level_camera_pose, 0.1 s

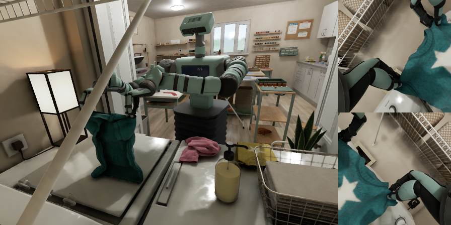R -315 195 581, -16 82 -55, -16 -57 -80, 0, tips 13 31 106, 19 44 106, 1 43 107. L -145 200 526, -16 82 -55, 46 56 69, 0, tips 12 -30 105, 18 -43 106, 2 -39 105. Base. Camera 470, -2 35 94, 100 6 0
R421549395484582445484443420000t500500500i500500500m500500500 L464550382484582445546556569000t500500500i500500500m500500500 B500500500

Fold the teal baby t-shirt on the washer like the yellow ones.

R422553399484583446483444419000t503530487i497481491m503490494 L465555385484583447546554570000t504472488i499517492m502507496
